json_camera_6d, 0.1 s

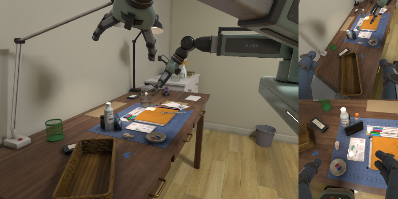R 41 -63 1004, -56 77 31, 22 -22 95, 112, tips 0 -65 146, 12 64 147, -12 64 147. L -61 -140 524, -27 37 89, 92 37 13, 126, tips 0 75 145, 12 -74 147, -12 -74 147. Camera 462, 1 -96 -27
{"right": {"position": [0.041, -0.063, 1.004], "rotation": [-0.801, -0.597, 0.045, 0.217, -0.220, 0.951], "gripper": 0.112, "thumb": [0.000, -0.065, 0.146], "index": [0.012, 0.064, 0.147], "middle": [-0.012, 0.064, 0.147]}, "left": {"position": [-0.061, -0.140, 0.524], "rotation": [0.281, -0.851, 0.444, 0.920, 0.371, 0.128], "gripper": 0.126, "thumb": [0.000, 0.075, 0.145], "index": [0.012, -0.074, 0.147], "middle": [-0.012, -0.074, 0.147]}}

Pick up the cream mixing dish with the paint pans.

{"right": {"position": [0.039, 0.009, 0.988], "rotation": [-0.834, -0.551, 0.031, 0.192, -0.237, 0.952], "gripper": 0.113, "thumb": [0.000, -0.066, 0.146], "index": [0.012, 0.065, 0.147], "middle": [-0.012, 0.065, 0.147]}, "left": {"position": [-0.061, -0.140, 0.525], "rotation": [0.282, -0.851, 0.443, 0.920, 0.371, 0.127], "gripper": 0.126, "thumb": [0.000, 0.075, 0.145], "index": [0.012, -0.074, 0.147], "middle": [-0.012, -0.074, 0.147]}}
